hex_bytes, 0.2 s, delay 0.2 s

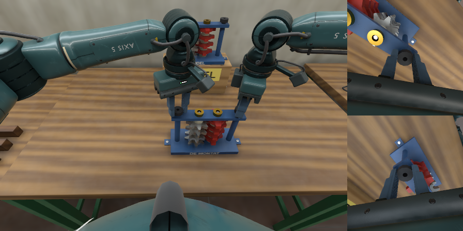R 188 323 338, 0 100 0, -36 0 -93, 27. L 12 322 335, 0 100 0, -92 0 -40, 28. Base. Camera 481, 0 72 70, 100 0 0

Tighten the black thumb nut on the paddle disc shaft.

8008008008017FE7A6A728008008007FF8017AEA6C800800800
